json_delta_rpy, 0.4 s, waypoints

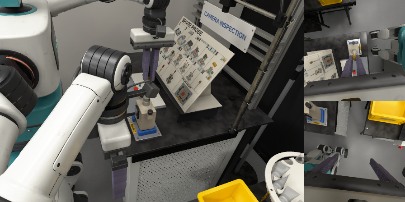R 230 -350 224, 0 0 -100, 0 -100 0, 128. L 425 -60 256, 0 0 -100, -100 1 0, 14. Base. Camera 179 -633 653, 33 70 -63, 93 -35 9

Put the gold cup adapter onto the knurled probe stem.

{"right": {"position": {"x": -0.2, "y": -0.1, "z": 0.0}}, "left": {"position": {"x": 0.3, "y": 0.1, "z": -11.6}, "rotation": {"roll": 0.2, "pitch": 0.1, "yaw": 0.0}, "grip": 0.05}, "base": {"forward": -0.1, "left": 0.0, "turn_left": 0.0}}
